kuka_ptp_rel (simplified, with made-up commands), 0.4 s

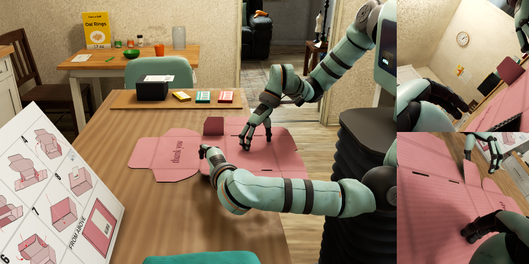R joints 31 22 -37 116 55 -102 54, 423 -36 875, -3 0 -100, 83 56 -2, 73, tips 13 -4 105, 18 83 105, 3 82 104. L joints 33 18 3 68 120 -80 -59, 568 134 895, 28 -67 -69, -26 63 -73, 45, tips 13 -11 104, 18 -68 105, 3 -68 105. Torso joints 272. Base. Camera 565 925 1363, 3 -90 -42, -100 -2 -2

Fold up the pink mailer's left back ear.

R: PTP_REL {A1 1.20, A2 -0.23, A3 1.06, A4 -1.75, A5 4.42, A6 -2.20, A7 0.95}
R: GRIP(74.3)
R: SET_thumb({thumb_x -0.2, thumb_y 1.0, thumb_z 0.0})
R: SET_middle({middle_x -0.1, middle_y 1.0, middle_z 0.7})
L: PTP_REL {A1 3.91, A2 1.89, A3 -5.54, A4 3.97, A5 -3.68, A6 -0.54, A7 9.03}
L: GRIP(44.4)
